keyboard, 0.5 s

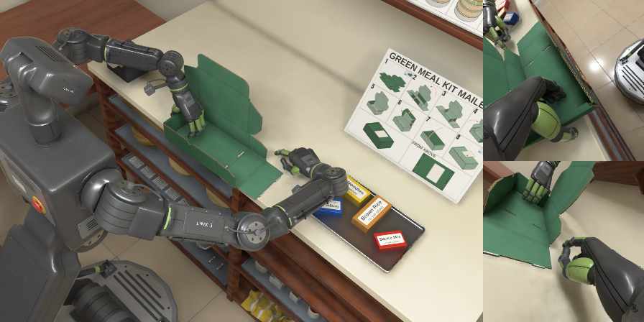R 204 1220 1012, -21 91 37, -44 -42 79, 0, tips 33 78 94, 29 110 122, 5 40 64, -10 37 59, -22 38 55. L -133 1207 1170, -18 97 16, -73 -24 64, 64, tips 15 -6 125, 21 -84 125, 4 -86 125, -12 -88 122, -27 -86 110. Base. Camera 2084, 3 76 65, 100 -5 0

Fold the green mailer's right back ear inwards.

R> f9 s7 k8 e3 l4 L> z5 index 0 -4 0 middle 0 -1 0
